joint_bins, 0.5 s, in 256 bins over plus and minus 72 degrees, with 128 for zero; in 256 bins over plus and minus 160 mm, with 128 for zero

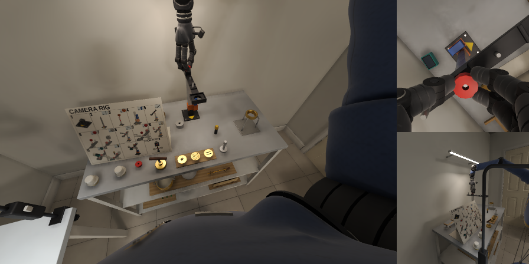R joints 129 22 -123 94 -72 35 16, 805 -118 342, -1 -1 -100, -77 64 0, 19, tips 0 -20 176, 15 19 177, -15 23 178. Torso joints 630. Base. Camera 131 -22 659, 61 -13 -78, -22 -98 0

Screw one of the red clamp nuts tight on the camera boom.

127 129 131 128 126 127 177 7 128 128 128 128 128 128 128 128 128 128 128 128 128
